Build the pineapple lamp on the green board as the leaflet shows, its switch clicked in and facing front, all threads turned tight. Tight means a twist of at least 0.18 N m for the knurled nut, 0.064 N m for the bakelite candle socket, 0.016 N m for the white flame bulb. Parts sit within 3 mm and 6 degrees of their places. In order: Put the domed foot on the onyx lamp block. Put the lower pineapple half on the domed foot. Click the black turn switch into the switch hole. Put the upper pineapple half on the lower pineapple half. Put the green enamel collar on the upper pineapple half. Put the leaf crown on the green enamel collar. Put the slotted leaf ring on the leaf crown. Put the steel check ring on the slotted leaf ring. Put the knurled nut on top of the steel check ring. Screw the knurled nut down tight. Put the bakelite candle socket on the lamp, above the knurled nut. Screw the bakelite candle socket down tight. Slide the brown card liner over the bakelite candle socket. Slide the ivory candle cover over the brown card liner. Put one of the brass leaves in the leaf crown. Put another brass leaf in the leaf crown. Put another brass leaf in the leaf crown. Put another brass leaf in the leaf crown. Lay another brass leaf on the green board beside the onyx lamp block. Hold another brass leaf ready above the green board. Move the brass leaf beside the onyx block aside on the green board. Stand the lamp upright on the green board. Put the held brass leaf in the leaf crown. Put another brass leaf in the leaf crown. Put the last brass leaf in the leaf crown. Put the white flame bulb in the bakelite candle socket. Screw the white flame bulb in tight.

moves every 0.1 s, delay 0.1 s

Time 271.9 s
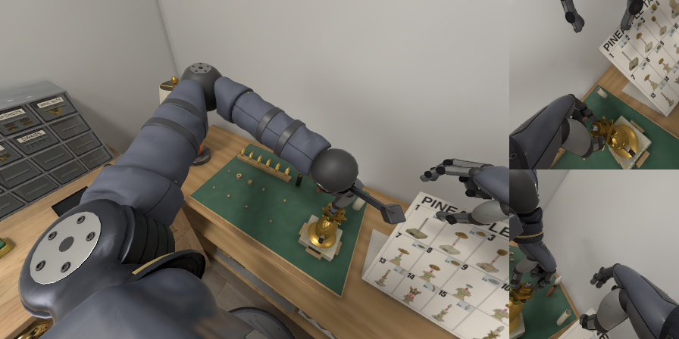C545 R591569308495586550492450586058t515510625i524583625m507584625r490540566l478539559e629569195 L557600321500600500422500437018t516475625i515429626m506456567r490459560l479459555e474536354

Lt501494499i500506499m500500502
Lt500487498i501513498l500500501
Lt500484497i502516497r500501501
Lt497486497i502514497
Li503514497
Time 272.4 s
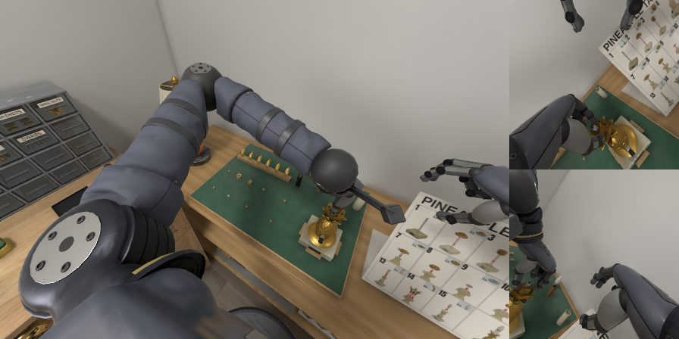C545 R591569308495586550492449586058t515510625i524583625m507584625r490540566l478539559e629569195 L557600321500600500422500437011t516471625i515433625m506456569r490459562l478459556e474536354

Lt496486496i504514496
Lt496485496i505514496m500500501
Lt495484497i505514496r500500501
Lt494483497i504515496
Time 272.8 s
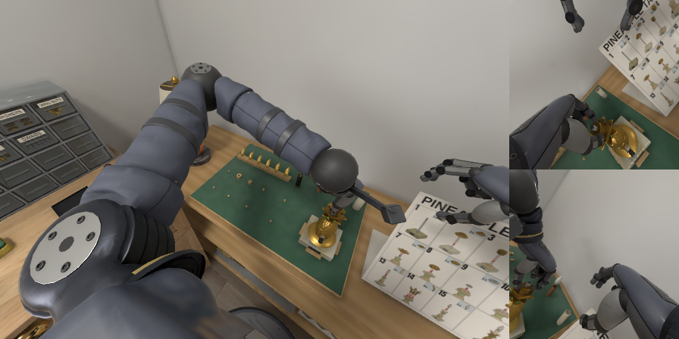C545 R591569308495586550492449586058t515510625i524583625m507584625r490540566l478539559e629569195 L557600321500600500422500437010t515471625i519435626m506456569r490460562l478459556e474536354

Lt495482497i503515496l500500501
Lt495481497i501515496
hold
Lt497488498i499507498
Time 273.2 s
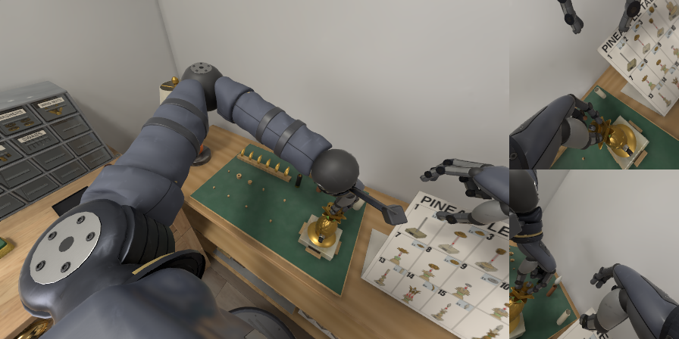C545 R591569308495586550492449586058t515510625i524583625m507584625r490540566l478539559e629569196 L557600320500600500422500438002t510467626i526443624m506456570r490460563l478459557e474535354

Lt493494498i502500500
Lt488500498i506494501
Lt488500498i505493501
Lt497503499i500491501
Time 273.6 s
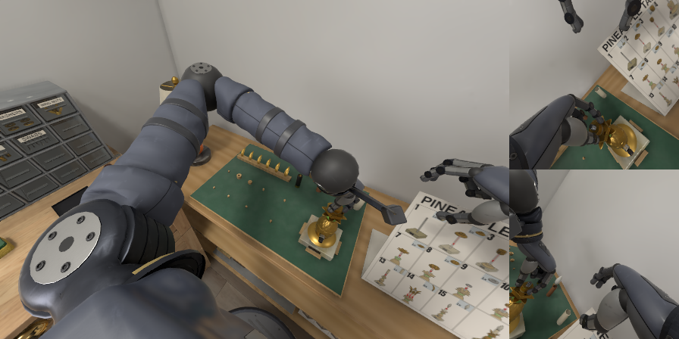C545 R591569308495586550492449586058t515510625i524583625m507584625r490540566l478539559e629569195 L557600321500600500422500437005t501468626i530440625m506456570r490460563l478459557e474535354

Lt508506499i491491500
Lt514508500i486493500
Lt501500500i499500500
Lt500500501i500501500m500500501
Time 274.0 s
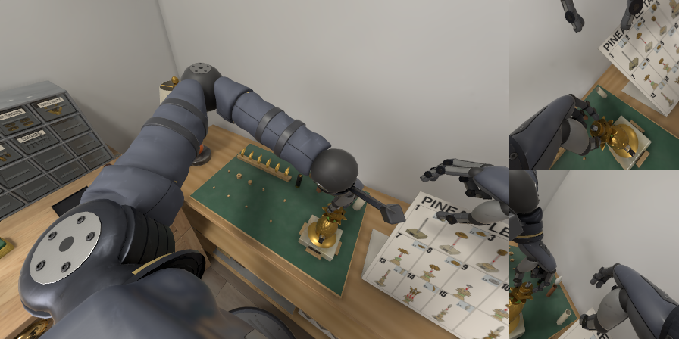C545 R591569308495586550492449586058t515510625i524583625m507584625r490540566l478539559e629569195 L557600321500600500422500437015t508473625i521430626m506456570r490460563l478459557e474536354

Lt507503499i495500500m500500505r500500502l501501502
Ll501502503
Lm500500503r500500502
Rt500502500i500498500m500497500 Lt502503500i497499500r500500502
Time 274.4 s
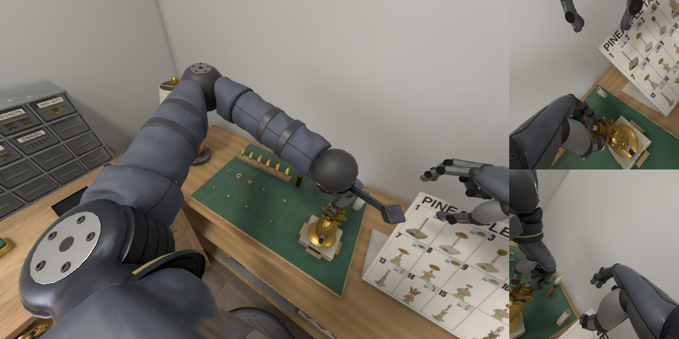C545 R591569308495586550492450586058t515510625i524583625m507584625r490540566l478539559e629569195 L557600321500600500422500437017t514475624i517430626m506456574r490460565l479461559e474536354

Rt500511500i500489500m500489500 L500495500t500505500i498496500r500500501
Rt500503500i500499500m500498500 L500488500
Ri500499500m500498500 L499480501t500503500
Rt499504500i500495500m500495500 L497475503500501499500
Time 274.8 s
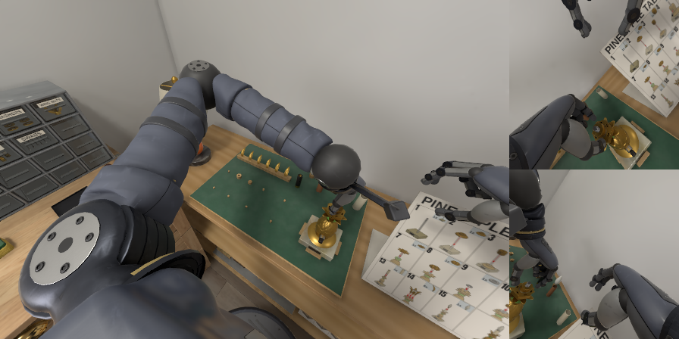C545 R591569308495586550492450586047t515515625i524578626m507578626r490540566l478539559e629569195 L557597321500600500422500437023t515480624i515427626m506456574r490460566l479461560e473534353

R495502502t500504500i500495500m500494500 L488482511502504496500
R487506505498499500500t500505500i500495500m500495500 L477493521505507493500e452504504
R474511511493496499500t500502500 L466505530508512487500e426520502
R463516516487493498500t500501500 L460512536511516482500e406533493
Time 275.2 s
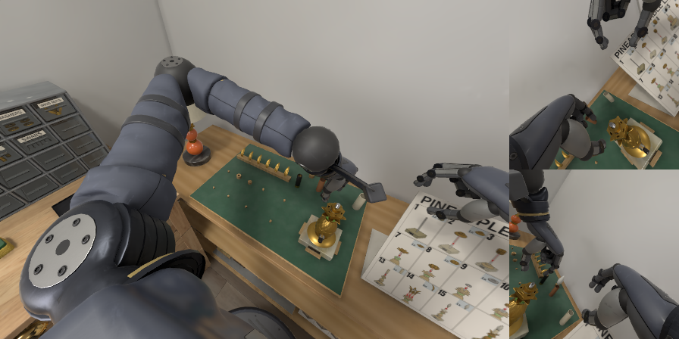C545 R587571309494587548490452587039t515519625i524573626m507572626r490540566l478539559e628570198 L550591328508599506418510444024t515481624i515426626m506456574r490460566l479461560e461533354

R453522521481490496500t500503499i500498499m500498499 L458517537510518480500e398537478
R447525523478487495500t500502500i500499500m500500499 L460519535509518479500e404536464
R449528521478487494500 L465518530507514482500e427527462
R456531518481489494500m500501500 L472515524504510488500
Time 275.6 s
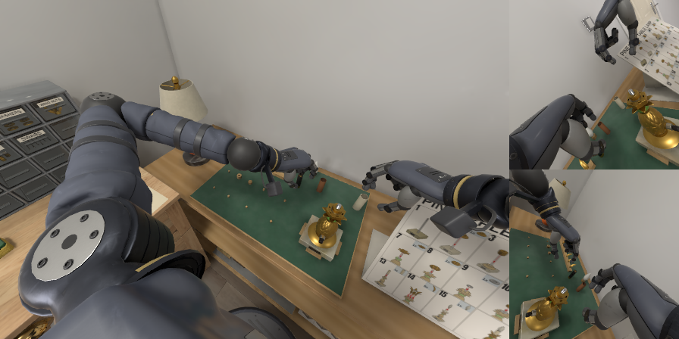C546 R567581317494598520473479594035t515521624i524572625m507571625r490540566l478539559e627569223 L535597343539591514414542470024t515481624i515426626m506456574r490460566l479461560e421547346

R470533512487493496500 L481510517502506493500
R486533506494496498500 L489506511
R496526501 L495502505
R500518499
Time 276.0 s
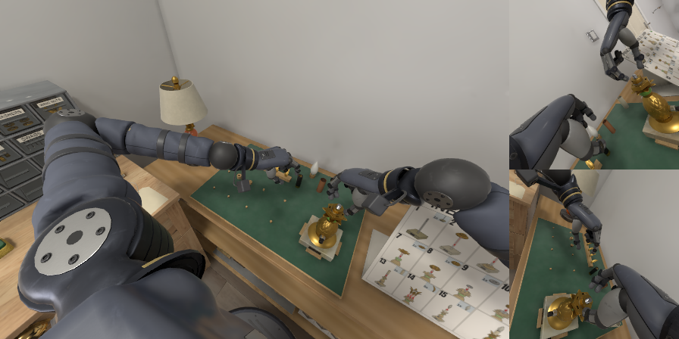C546 R556596321498600503464497593035t515521625i524572626m507572625r490540566l478539559e620570240 L528601350548587513416550477024t515481624i515426626m506456574r490460566l479461560e407552336

R500509499 L500500500
hold
hold
hold
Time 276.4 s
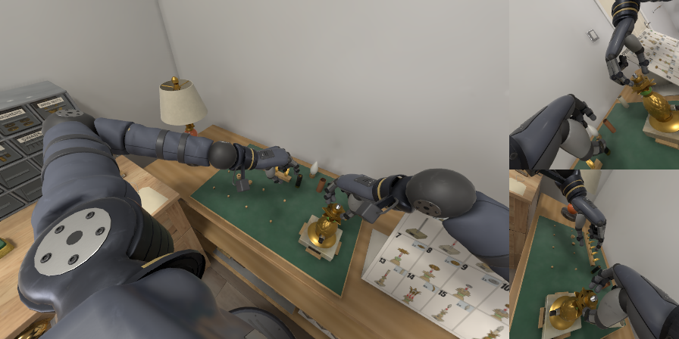C545 R556599321498600504464496593035t515521625i524572626m507572625r490540566l478539559e619573240 L527601350548587513416550477024t515481624i515426626m506456574r490460566l479461560e406552335

R501500500
hold
hold
R501500500t500503500i500498500m500499501
R502501500t500511500i500489500m500491501
